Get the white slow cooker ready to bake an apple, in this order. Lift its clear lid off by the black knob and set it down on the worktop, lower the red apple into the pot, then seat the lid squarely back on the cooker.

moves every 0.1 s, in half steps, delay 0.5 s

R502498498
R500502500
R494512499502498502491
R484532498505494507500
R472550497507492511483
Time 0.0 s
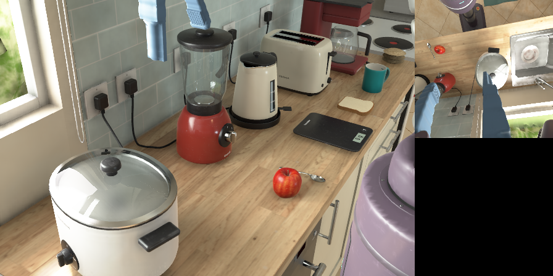C531 R478573436499600500444500417116e530479415

R462570497508490515500
R452582498510490517492
R450586496510488519500
R450588496510486519491
R452586496510488519500
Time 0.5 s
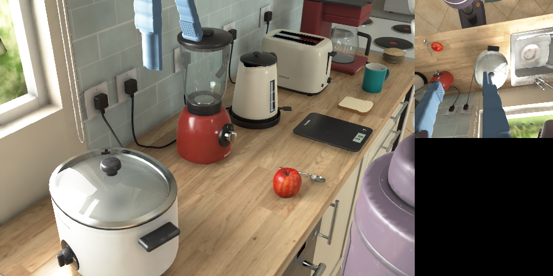C531 R474578436496600503447500415104e529481414

R452584496510488521496
R458574497508490519500
R470558496506492515500
R478536497505494513500
R488522499501496510500
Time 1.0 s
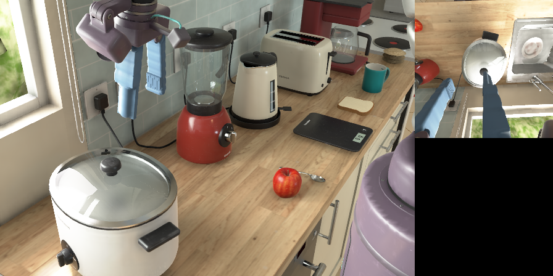C531 R461602435483598509457500410081e522491412

R496512500501498506500
R498506500502500504497
R498500500
hold
hold
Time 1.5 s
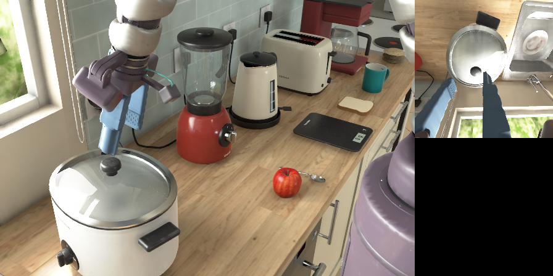C531 R451619434470595512464500407077e514502412

hold
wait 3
R504496500
R504494500
R504494498
hold
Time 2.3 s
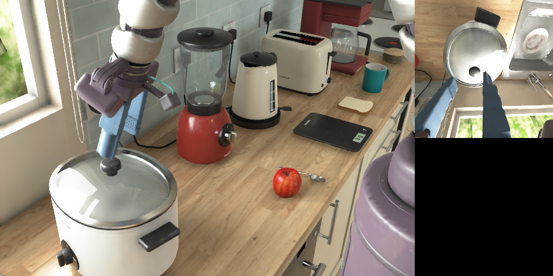C531 R450620434468594512464500407074e514503412

hold
hold
R500506504
R497516508500498500492
R492534513
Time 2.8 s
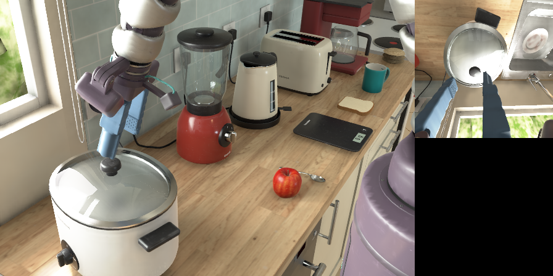C531 R450620434468594512464500407074e514503412

R490548517500500500487
R490550517
R490538513
R495526507
R500516504500500500497
R502508502
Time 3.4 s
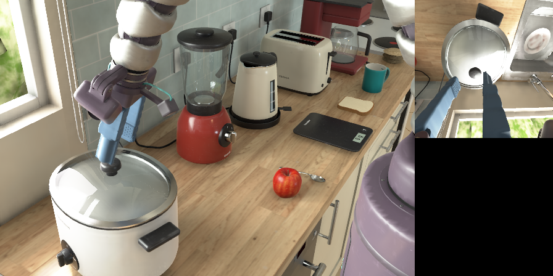C531 R448626436468594512465500406063e512506414

R502504502
R502500502502500502460
R504498500502500502460
R504496500500500500460
R504498500500500500490
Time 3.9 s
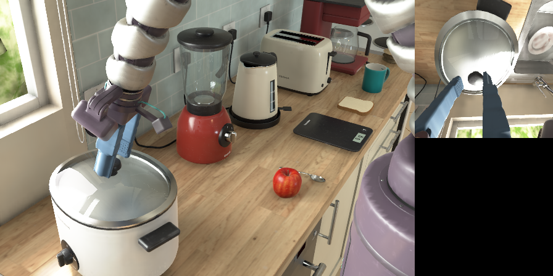C531 R446635439469594512465500406058e506514418

R502496500500500500490
R502488498500500500490
R502476498
R504456500
R504444500
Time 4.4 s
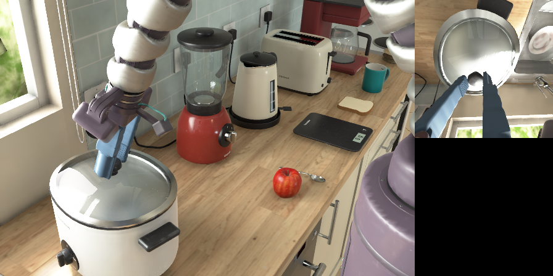C531 R446636439468594512465500406043e505515418

R502450500
R502466500
R502480500
hold
hold
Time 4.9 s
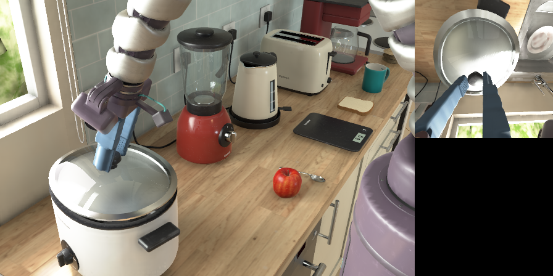C531 R446630439468594512465500406043e507512418

hold
R511492507500502500500
R524492517500504500500
R545490532500506500500
R563490544502510498500
R576488553500514498500
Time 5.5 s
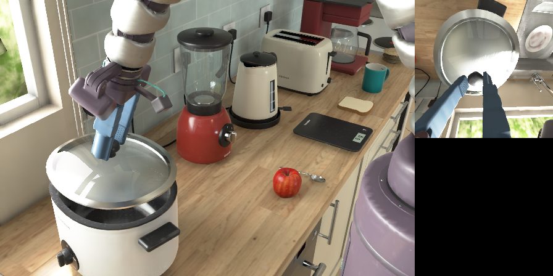C531 R446624439468594512465500406043e510507417

R583488560500514498500
R587486565500514498500
R587486565502516498500
R589488563502516496500
R587488561500516496500
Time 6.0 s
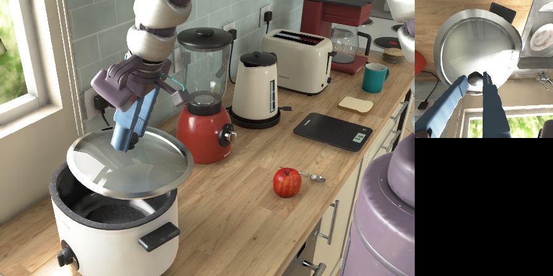C531 R456623447468594514459500409043e516505421

R585486565500516498500e549488530
R585490563502516498500
R578508556502514498500
R565530546502512498500
R543560531500508498500
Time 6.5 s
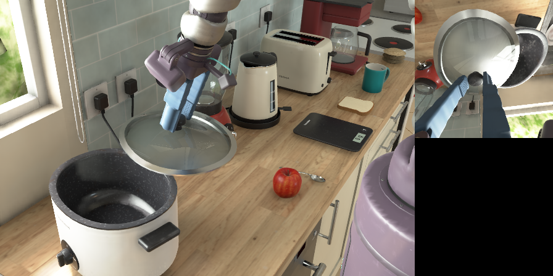C531 R480621465470594518447499415043e532500432

R523584513500504496500
R506596503
R504600497
R505602493
R504600497
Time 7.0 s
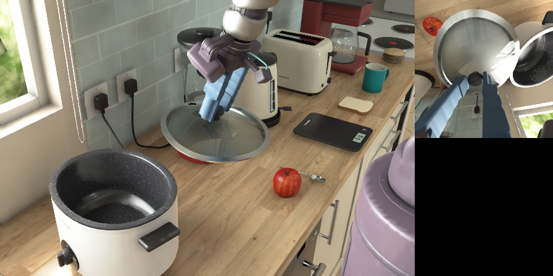C531 R500626480472594522437499422043e545501442

R502596498
R504594497
R502578496
R500556496
R505538495
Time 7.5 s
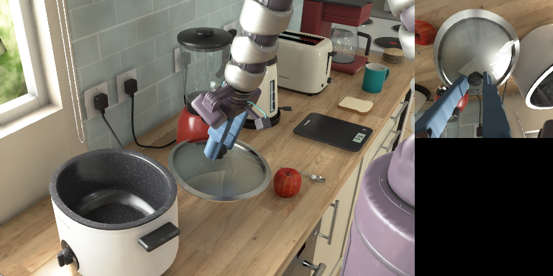C531 R501654481473594522437500423043e535521453

R502520496
R502508498e503512510
R502502498
hold
hold
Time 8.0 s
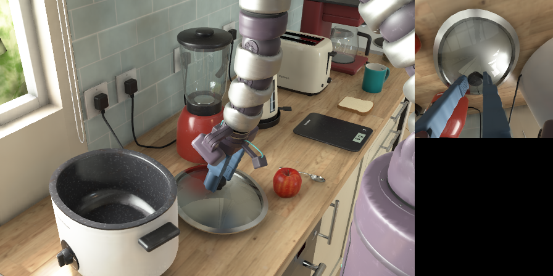C531 R501677481474594522436500423043e525542460

R500496498
hold
R500496496
R500498496
hold
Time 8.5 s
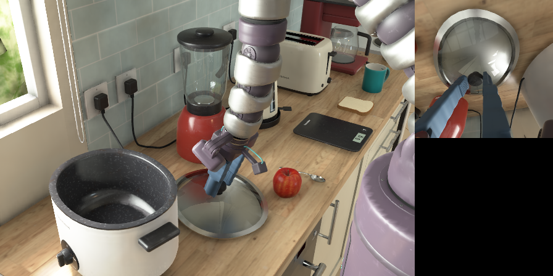C531 R501679481474594522436500423043e525546462

hold
R500500498500500500517
hold
hold
hold
R502490496
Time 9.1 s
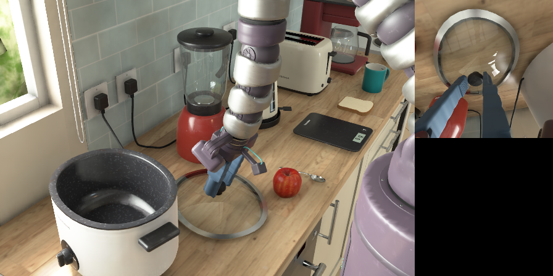C531 R501679481474594522436500423043e525546462

R501480494
R507464493500500500506
R517446496498502498500
R536440502496502498512
R557450509495502495500
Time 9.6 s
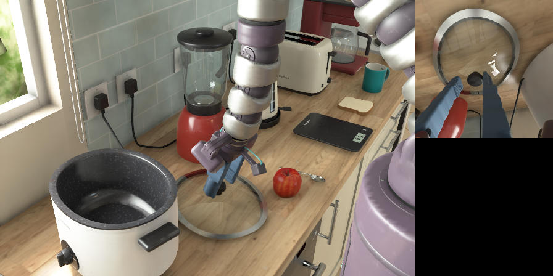C531 R501680481474594522436500423060e525547462

R579464512493502493512
R595482511493502491500
R606494509491502489510
R606500507491504489500
R594500505493504489505
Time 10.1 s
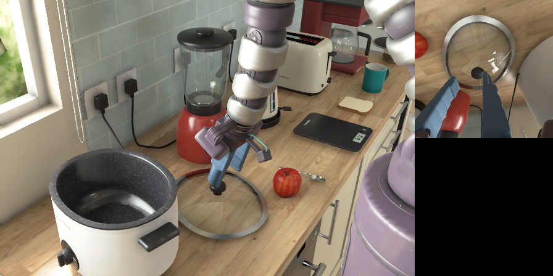C531 R505669480475594521436500423076e530536460

R576500503495502491500
R552498502495502493500
R534498502497502494500
R520498500
R512498497
